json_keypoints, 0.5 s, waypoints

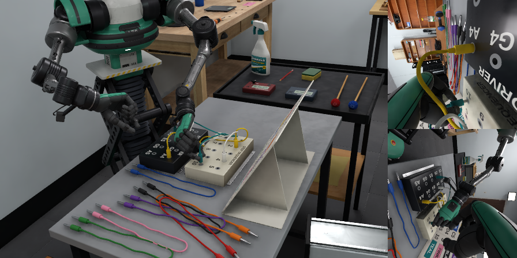R 600 -259 1017, 56 43 -71, -61 79 0, 8, tips 15 30 124, 16 63 125, 6 44 74, -10 40 66, -21 39 60. L 663 -79 878, 76 23 -60, -29 96 -1, 0, tips 14 -37 124, 16 -59 126, 7 -45 64, -10 -41 57, -22 -41 52. Base. Camera 1606 -675 1550, -76 47 -46, 55 83 -7
{"right": {"points": [533.5, -311.4, 1101.6, 609.0, -270.4, 1016.7, 591.7, -248.1, 1016.8], "thumb": [14.9, 30.0, 124.4], "index": [15.7, 63.0, 125.1], "middle": [6.3, 43.7, 74.1], "ring": [-10.1, 40.0, 66.2], "little": [-21.3, 39.0, 59.9]}, "left": {"points": [570.9, -106.1, 950.2, 659.8, -69.3, 877.7, 665.6, -88.4, 877.9], "thumb": [14.0, -37.0, 124.1], "index": [15.6, -58.7, 125.8], "middle": [6.9, -44.6, 63.7], "ring": [-10.1, -41.5, 56.5], "little": [-21.5, -41.0, 51.6]}, "base": [0.0, 0.0, 0.000]}

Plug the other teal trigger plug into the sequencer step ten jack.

{"right": {"points": [534.9, -311.0, 1100.6, 610.2, -269.9, 1015.6, 593.0, -247.7, 1015.7], "thumb": [15.2, 30.7, 124.1], "index": [15.2, 62.8, 125.8], "middle": [6.4, 43.1, 74.5], "ring": [-10.4, 40.2, 65.6], "little": [-21.0, 39.5, 59.3]}, "left": {"points": [570.4, -105.6, 930.5, 658.9, -68.8, 857.5, 664.7, -87.9, 857.7], "thumb": [20.0, -74.3, 103.6], "index": [23.6, -21.0, 103.9], "middle": [6.8, -44.8, 63.5], "ring": [-10.2, -43.5, 55.4], "little": [-21.6, -42.0, 50.5]}, "base": [0.0, 0.0, -0.001]}
